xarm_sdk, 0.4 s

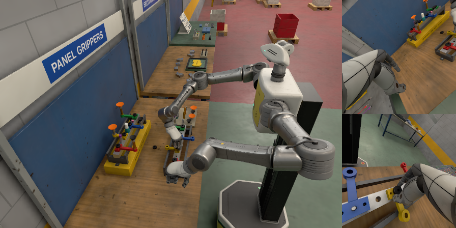R 583 111 111, 1 0 -100, -66 75 0, 14, tips 15 31 135, 16 74 136, 7 47 80, -11 43 72. L 502 552 333, 0 0 -100, -98 20 0, 26, tips 14 -21 134, 16 -80 136, 7 -47 80, -11 -44 71. Base. Camera 378 1151 1134, 18 -79 -58, -98 -18 -5
right.set_servo_cartesian([582.9, 110.7, 111.1, -179.8, 0.3, -138.4])
right.set_gripper_position(112)
right.move_thumb(15.2, 30.6, 134.6)
right.move_index(16.2, 73.8, 136.0)
right.move_middle(6.8, 47.1, 80.2)
right.move_ring(-10.6, 43.2, 71.5)
left.set_servo_cartesian([502.5, 551.6, 332.8, 180.0, 0.0, -101.6])
left.set_gripper_position(215)
left.move_thumb(13.8, -21.2, 133.9)
left.move_index(16.4, -80.4, 135.6)
left.move_middle(6.8, -46.8, 79.8)
left.move_ring(-10.9, -43.7, 71.4)
base.move(0.0, 0.0, 0.0)

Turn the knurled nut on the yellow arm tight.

right.set_servo_cartesian([582.8, 111.5, 110.8, -179.8, 0.3, -142.4])
right.set_gripper_position(0)
right.move_thumb(20.5, 72.5, 114.6)
right.move_index(24.3, 30.0, 114.7)
right.move_middle(6.8, 47.1, 76.2)
right.move_ring(-10.6, 43.2, 67.5)
left.set_servo_cartesian([502.6, 551.9, 332.5, 179.9, 0.0, -101.6])
left.move_thumb(13.6, -20.8, 134.4)
left.move_index(15.8, -80.1, 135.6)
left.move_middle(6.8, -46.6, 79.8)
left.move_ring(-10.9, -43.9, 71.0)
base.move(0.0, -0.1, 0.0)
